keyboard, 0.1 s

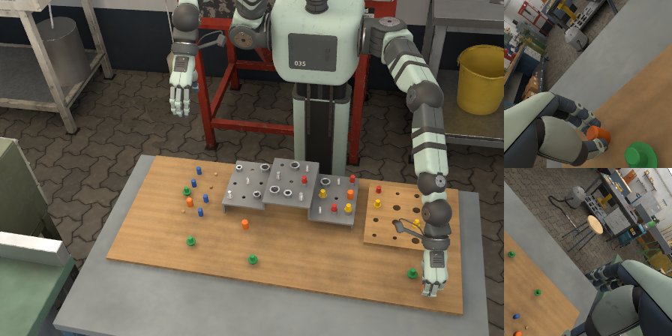R -218 849 1090, 0 100 0, -23 0 -97, 81, tips 13 -10 103, 18 89 104, 3 90 105, -11 90 102. L 352 1219 755, -1 100 0, 6 0 100, 12, tips 13 -28 105, 20 -53 106, 6 -51 105, -8 -34 52. Base. Camera 2103, -5 71 70, 100 7 0

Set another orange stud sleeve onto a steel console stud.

L> x12
